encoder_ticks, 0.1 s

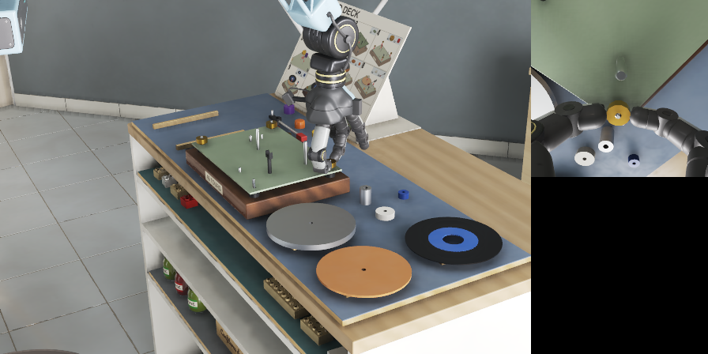R joints 33 67 30 91 -51 36 -25, 749 -144 75, -1 0 -100, 64 77 0, 23, tips 0 -26 157, 30 118 163, 0 21 159, -30 117 163. Torso joints 753. Base. Camera 290 -1661 795, 19 89 -42, 97 -22 -4
2420,2816,2388,3086,1464,2461,1759,23,0,-26,157,30,118,163,0,21,159,-30,117,163,753,0,0,2048

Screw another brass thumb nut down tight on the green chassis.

2442,2831,2422,3086,1416,2481,1615,1,0,-14,152,30,120,161,0,5,151,-30,119,161,754,0,0,2048
